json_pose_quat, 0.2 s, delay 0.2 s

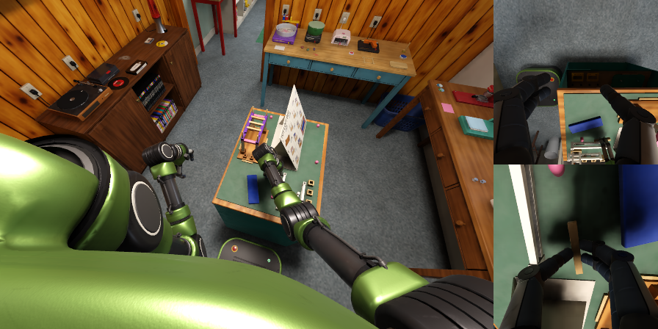R 540 9 52, 0 0 -100, -17 99 0, 8, tips 0 -12 144, 12 13 146, -12 14 146. L 387 409 215, 3 6 -100, 100 -8 2, 75, tips 0 47 146, 12 -45 147, -12 -46 147. Base. Camera 96 21 934, 47 14 -87, 30 -96 0
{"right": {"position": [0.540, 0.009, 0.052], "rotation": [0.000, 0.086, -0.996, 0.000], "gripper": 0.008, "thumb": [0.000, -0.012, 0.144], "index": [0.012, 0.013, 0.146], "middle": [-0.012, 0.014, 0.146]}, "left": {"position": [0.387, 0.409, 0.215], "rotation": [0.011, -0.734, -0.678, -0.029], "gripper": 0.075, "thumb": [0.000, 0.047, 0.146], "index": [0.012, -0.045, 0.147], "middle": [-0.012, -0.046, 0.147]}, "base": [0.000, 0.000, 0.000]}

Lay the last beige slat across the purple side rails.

{"right": {"position": [0.540, 0.009, 0.058], "rotation": [0.001, 0.086, -0.996, 0.000], "gripper": 0.000, "thumb": [0.000, -0.006, 0.142], "index": [0.012, 0.007, 0.144], "middle": [-0.012, 0.008, 0.144]}, "left": {"position": [0.388, 0.409, 0.215], "gripper": 0.076, "index": [0.012, -0.046, 0.147]}}
